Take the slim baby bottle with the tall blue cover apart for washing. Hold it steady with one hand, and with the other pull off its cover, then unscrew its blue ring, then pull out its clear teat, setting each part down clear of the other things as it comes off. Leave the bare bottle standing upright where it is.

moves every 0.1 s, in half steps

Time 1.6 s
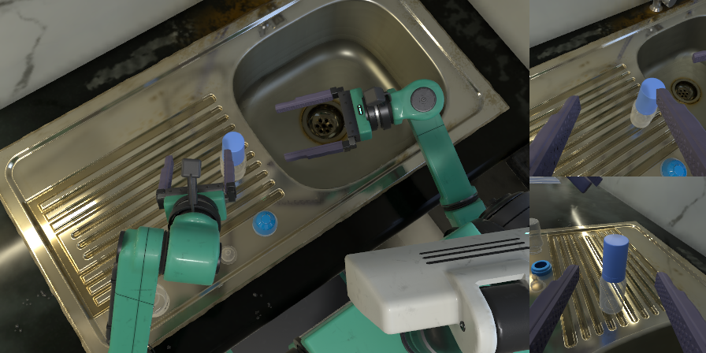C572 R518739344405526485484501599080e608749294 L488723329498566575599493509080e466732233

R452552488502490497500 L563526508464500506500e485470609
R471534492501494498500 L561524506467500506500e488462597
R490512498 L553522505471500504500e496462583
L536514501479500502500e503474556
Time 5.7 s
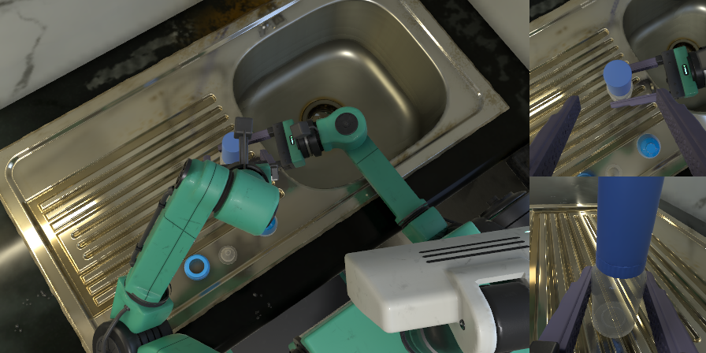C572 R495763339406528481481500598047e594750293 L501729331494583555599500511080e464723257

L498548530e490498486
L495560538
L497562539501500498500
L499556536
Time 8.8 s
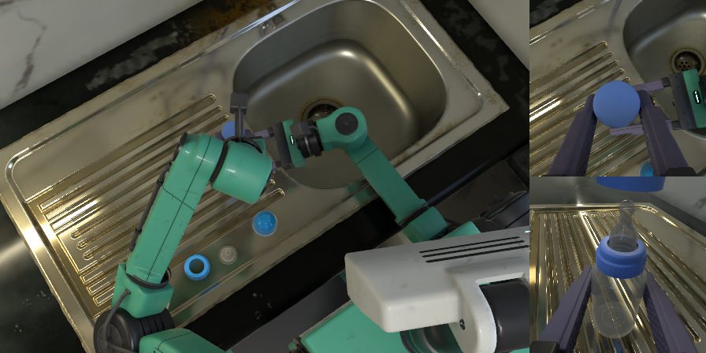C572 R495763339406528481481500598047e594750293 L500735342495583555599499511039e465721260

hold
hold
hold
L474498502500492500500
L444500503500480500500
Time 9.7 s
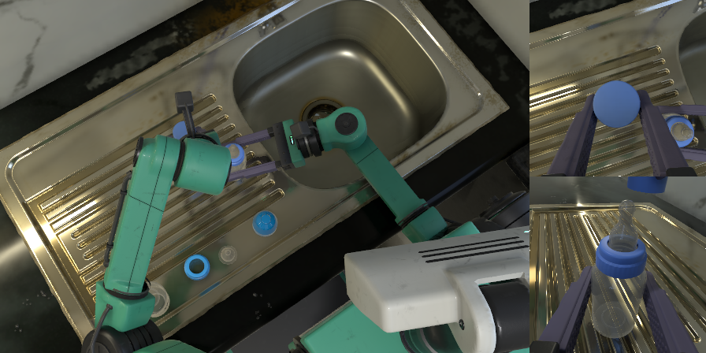C572 R495763339406528481481500598047e594750293 L477741344481583552594499535039e461721254

L434564503500486503500
L448576500500492503500
L458584500
L467584501
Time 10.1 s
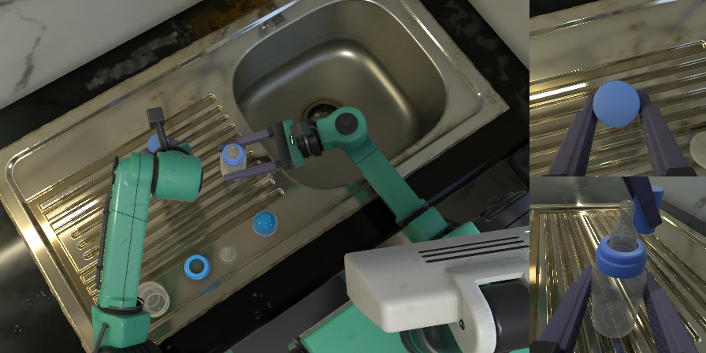C572 R495763339406528481481500598047e594750293 L465758345477583550591500540039e462725247

L476570500
L486552500
L496538499500500500500
L501526498
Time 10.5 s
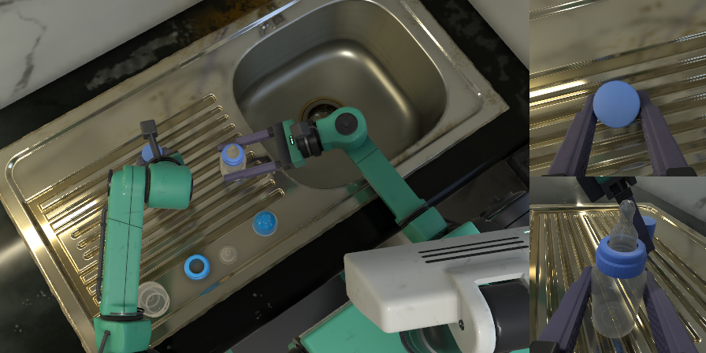C572 R495763339406528481481500598047e594750293 L462769345477583550591500541039e463727244

L504514498
hold
hold
hold
L501504498498500499520
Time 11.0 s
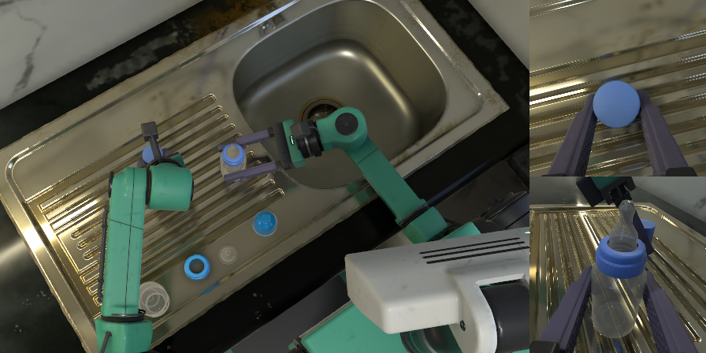C572 R495763339406528481481500598047e594750293 L462770345477583551591500541039e463727244

hold
L501504498500500500500
L503500500
L505480496499502502500
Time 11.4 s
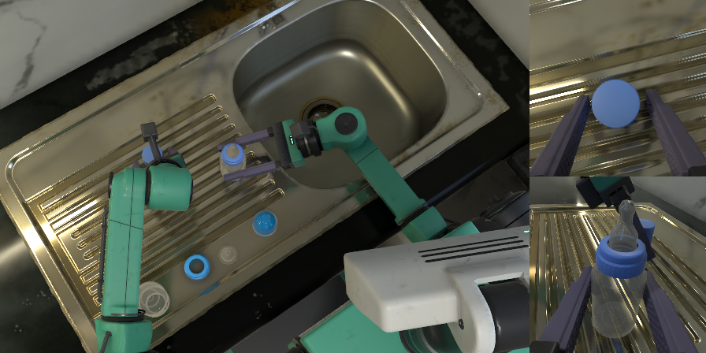C572 R494763339406528481481500598047e594750293 L462770345478583550591500540059e464728243

L510450490498506503500
L518432488490524510500
L531432490477554523500
L541440494468576531500
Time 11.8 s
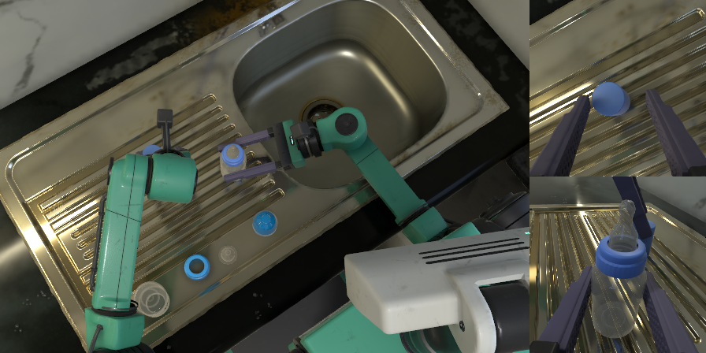C572 R495763339406528481481500598047e594750293 L467757343481586547598515512059e460723246

L545448495465584532500
L545454495465588532500
L545456495468590529500e502468553
L545460495468592524500
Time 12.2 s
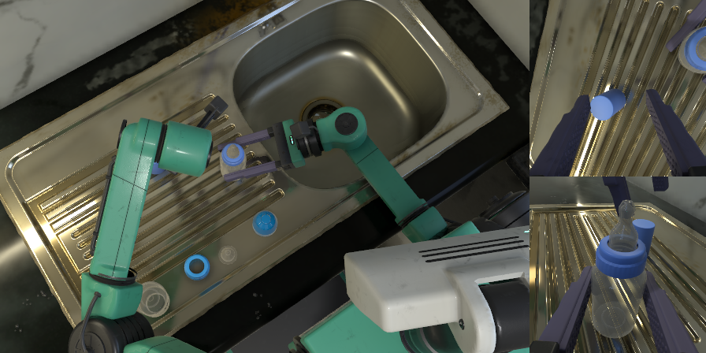C572 R495763339406528481481500598047e594750293 L477747342487593535576532444059e459714256

L545464495470592523500
L544466497472592519500
L542472495474594516500
L542478495475594514500
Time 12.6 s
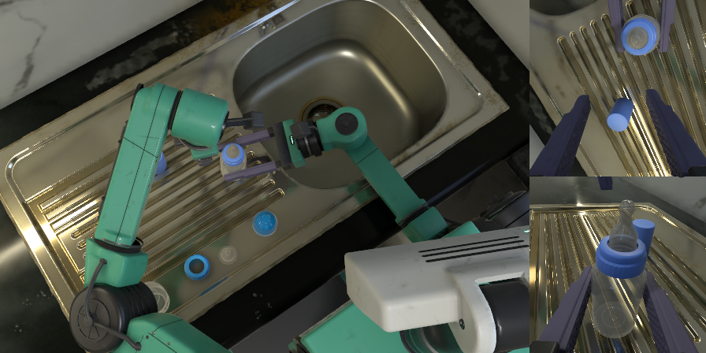C572 R495763339406528481481500598047e594750293 L486741342493597522514522404059e460707266

L542482495478594511500e512462538
L543486494477596508500e512454535
L542490495479596505500e516460533
L539498496482596502500e518470530
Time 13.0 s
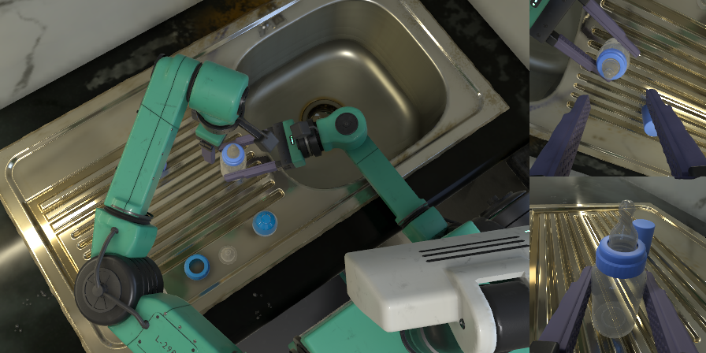C572 R495763339406528481481500598047e594750293 L495738341498600508444505417059e463698274

L538510495483598500500e519476528
L528526495488590499500
L514546498494576498500
L507558497498564499500
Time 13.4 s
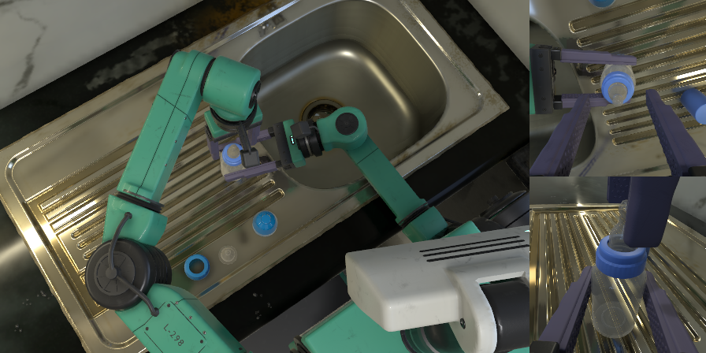C572 R495763339406528481481500598047e595750293 L500745340500600500408500462059e466696278

L502556497500554500500
L501540496500536500500
L500518497502516501500
hold
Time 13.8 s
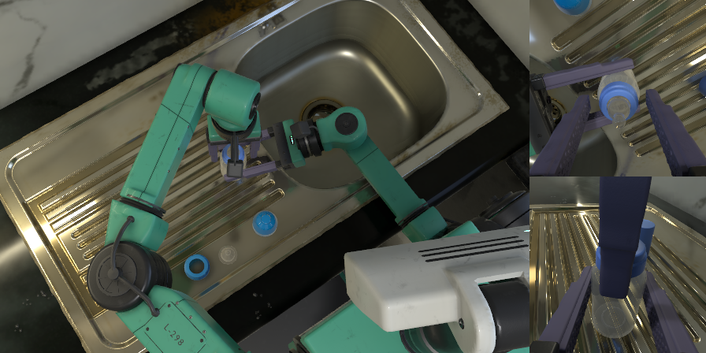C572 R495763339406528481481500598047e595750293 L500754340500600500401500490059e466700277

hold
hold
L501498498500500500460
L501498498500500500460
L501498498500498500460
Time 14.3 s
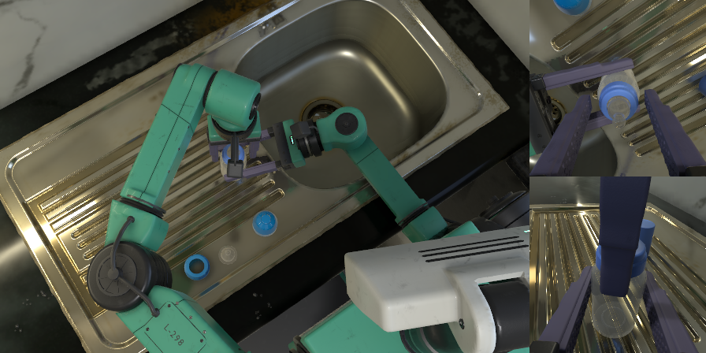C572 R495763339406528481481500598047e595750293 L500754340500600500401500490056e466700277

L501498498500498500460
L501498498500500500490
L501498498500500500490
L501498498501500498490
hold
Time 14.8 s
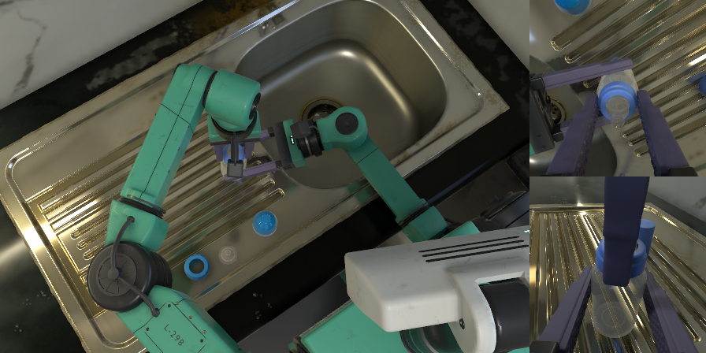C572 R495763339406528481481500598047e595750293 L500754340500600500401500489040e466700277

hold
L501498498500500500500
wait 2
L501498498500454500500
L501498498500408500500
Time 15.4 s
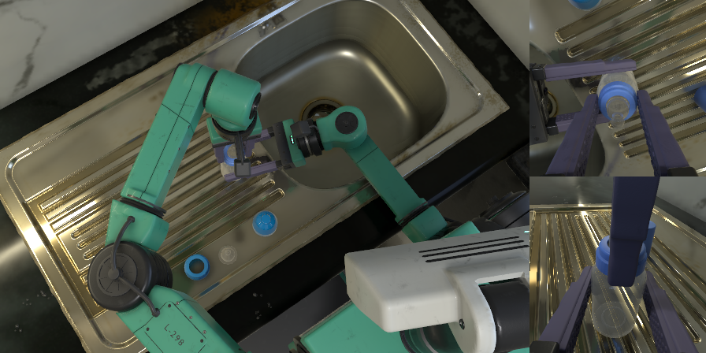C572 R495763339406527480480500598047e594750293 L500753340500600500406500467040e466700277

L501498498500392500500
L501498498500390500500
L501498498500390500500
L500498497500392500500
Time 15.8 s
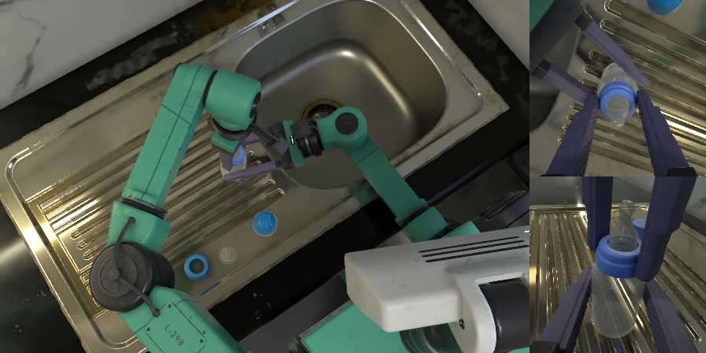C572 R495763339406528481481500598047e594750293 L500753340500600500462500408040e467701277

L500498497500392500500
L500496497500392500500e506514502
L501496498500392500500
L502498497500392500500
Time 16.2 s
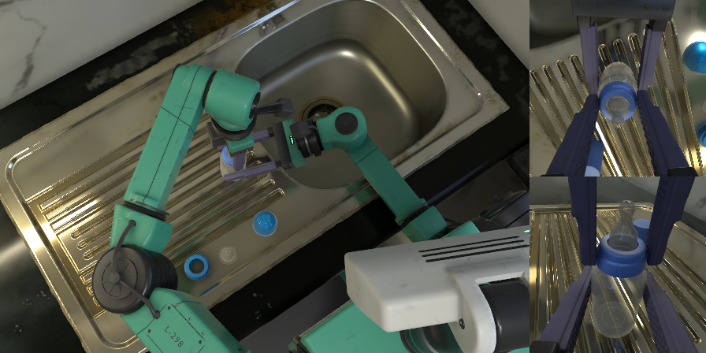C572 R495763339406528481480500598047e594750293 L500753340500600501542501409040e467703277

L502498497500392500500
L501498496498394499500
L501496496498394499500
L502496497498392499500
